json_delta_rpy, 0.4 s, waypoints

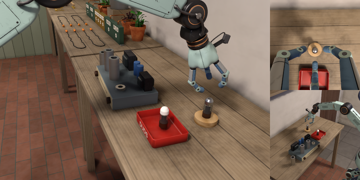R 723 -46 153, 44 -3 -90, -50 -84 -22, 53, tips 0 -35 147, 30 17 146, -30 17 147. Base. Camera 206 -589 502, 37 80 -47, 91 -41 2

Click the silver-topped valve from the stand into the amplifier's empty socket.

{"arm": {"position": {"x": 1.9, "y": 0.2, "z": -22.8}, "rotation": {"roll": 0.0, "pitch": -0.1, "yaw": 0.0}, "grip": 0.34, "thumb": {"thumb_x": 0.0, "thumb_y": 3.5, "thumb_z": -1.0}, "index": {"index_x": -3.5, "index_y": -2.0, "index_z": -1.0}, "middle": {"middle_x": 4.0, "middle_y": -2.5, "middle_z": -1.0}}, "base": {"forward": -0.1, "left": 0.0, "turn_left": 0.0}}
